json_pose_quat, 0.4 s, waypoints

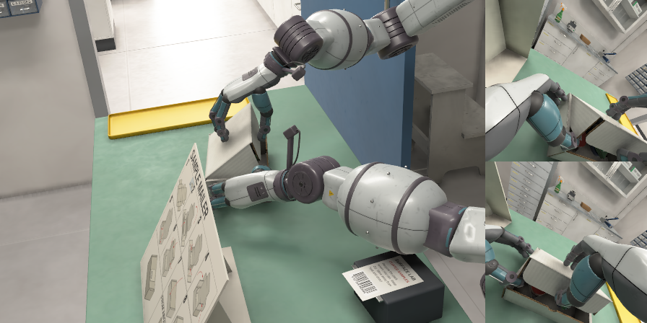R 667 -285 988, 12 -2 -99, 96 -25 12, 64, tips 22 15 153, 30 99 155, 6 99 154. L 706 -178 926, 0 -91 -42, -98 -9 20, 86, tips 21 -6 153, 30 -112 155, 6 -112 154. Base. Camera 893 1017 1675, -14 -85 -50, -97 22 -9
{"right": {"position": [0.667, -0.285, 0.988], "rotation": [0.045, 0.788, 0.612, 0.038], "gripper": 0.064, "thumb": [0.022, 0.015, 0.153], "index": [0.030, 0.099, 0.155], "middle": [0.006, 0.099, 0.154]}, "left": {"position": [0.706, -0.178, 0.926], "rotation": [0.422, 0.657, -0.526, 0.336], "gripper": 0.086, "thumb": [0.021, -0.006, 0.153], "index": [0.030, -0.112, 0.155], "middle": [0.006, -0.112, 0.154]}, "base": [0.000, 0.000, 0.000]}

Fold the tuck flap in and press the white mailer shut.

{"right": {"position": [0.681, -0.288, 0.992], "rotation": [-0.026, 0.789, 0.613, -0.020], "gripper": 0.049, "thumb": [0.022, 0.020, 0.153]}, "left": {"position": [0.707, -0.177, 0.918], "rotation": [0.416, 0.653, -0.534, 0.341], "gripper": 0.071, "thumb": [0.006, -0.011, 0.152]}}
